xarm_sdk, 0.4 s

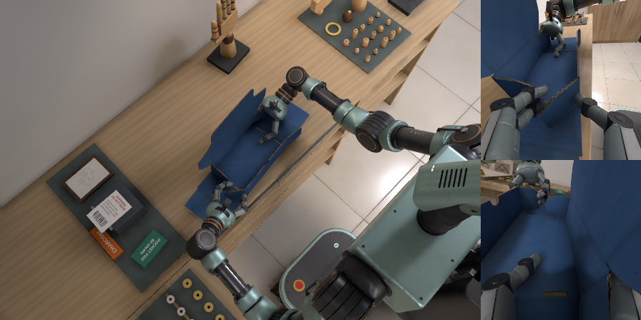R 593 -45 24, 0 91 -41, 97 10 23, 59, tips 0 -38 146, 12 38 147, -12 38 147. L 483 143 42, 28 -84 -46, -96 -23 -17, 36, tips 0 28 145, 12 -27 146, -12 -25 146. Base. Camera 158 432 1402, 27 -26 -93, -71 -71 -1
right.set_servo_cartesian([592.7, -44.5, 23.8, 151.0, -61.9, 122.2])
right.set_gripper_position(397)
right.move_thumb(0.0, -37.9, 145.7)
right.move_index(11.5, 38.3, 147.0)
right.move_middle(-11.5, 38.0, 147.1)
left.set_servo_cartesian([482.9, 143.2, 41.8, -159.4, -60.3, -94.7])
left.set_gripper_position(244)
left.move_thumb(0.0, 27.5, 144.5)
left.move_index(11.5, -26.7, 145.6)
left.move_middle(-11.5, -25.0, 145.6)
base.move(0.0, 0.0, 0.0)

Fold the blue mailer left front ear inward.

right.set_servo_cartesian([587.9, -43.0, 7.1, 150.2, -60.5, 122.8])
right.set_gripper_position(465)
right.move_thumb(0.0, -51.9, 145.7)
right.move_index(11.5, 31.5, 146.6)
right.move_middle(-11.5, 37.7, 146.5)
left.set_servo_cartesian([489.6, 148.2, 42.3, -159.1, -60.7, -94.3])
left.set_gripper_position(160)
left.move_thumb(0.0, 24.7, 144.5)
left.move_index(11.5, -26.4, 145.5)
left.move_middle(-11.5, -25.3, 145.6)
base.move(0.0, 0.2, 0.0)
